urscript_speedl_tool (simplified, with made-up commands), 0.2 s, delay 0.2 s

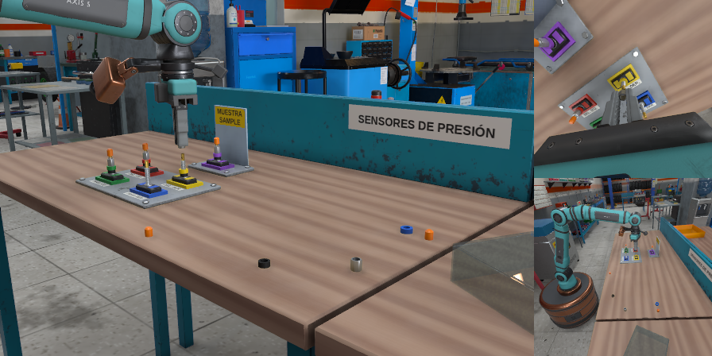R -177 196 1088, 0 100 0, 38 0 -93, 12. Camera 296, -1 25 97, 100 2 0

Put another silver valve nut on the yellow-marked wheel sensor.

speedl(in_tool([0.002, 0.000, 0.023, 0.00, 0.00, 0.00]), a=5)
rq_move(254)
